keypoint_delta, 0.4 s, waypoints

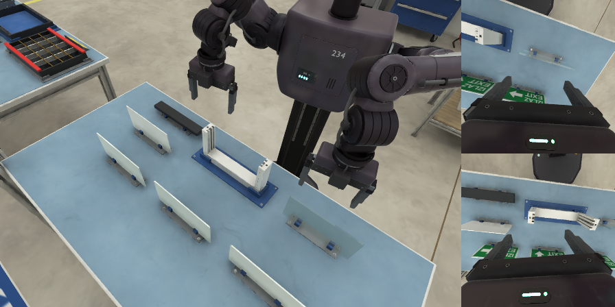R -31 486 587, 0 100 0, 88 0 -47, 110. L 243 504 311, 0 100 0, 88 0 -47, 110. Base. Camera 762, 3 77 63, 100 -4 0

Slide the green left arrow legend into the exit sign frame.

R441521493528501461473500539 L510518498449500498551501502
